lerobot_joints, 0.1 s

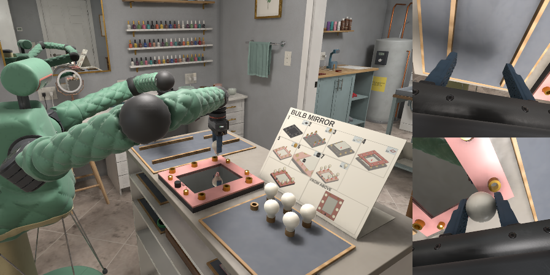R joints -53 134 60 105 113 -82 -123, 752 -246 96, 0 -1 -100, 11 99 -1, 43. L joints 103 32 -80 116 -73 100 -83, 610 8 132, 0 0 -100, 18 -98 0, 78. Torso joints 488. Base. Camera 308 -1269 552, 34 87 -35, 93 -37 -2
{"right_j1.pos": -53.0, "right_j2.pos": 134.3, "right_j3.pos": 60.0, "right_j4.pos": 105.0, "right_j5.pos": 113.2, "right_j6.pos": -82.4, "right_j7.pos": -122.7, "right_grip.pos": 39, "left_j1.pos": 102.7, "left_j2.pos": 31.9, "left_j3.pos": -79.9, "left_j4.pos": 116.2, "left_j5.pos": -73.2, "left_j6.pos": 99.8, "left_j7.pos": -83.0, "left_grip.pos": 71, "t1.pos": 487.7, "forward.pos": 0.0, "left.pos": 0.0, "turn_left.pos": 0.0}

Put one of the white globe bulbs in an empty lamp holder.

{"right_j1.pos": -55.5, "right_j2.pos": 135.2, "right_j3.pos": 62.9, "right_j4.pos": 105.2, "right_j5.pos": 112.4, "right_j6.pos": -82.5, "right_j7.pos": -147.9, "right_grip.pos": 34, "left_j1.pos": 102.7, "left_j2.pos": 31.8, "left_j3.pos": -79.9, "left_j4.pos": 116.2, "left_j5.pos": -73.3, "left_j6.pos": 99.8, "left_j7.pos": -82.9, "left_grip.pos": 71, "t1.pos": 488.4, "forward.pos": 0.0, "left.pos": 0.1, "turn_left.pos": 0.0}
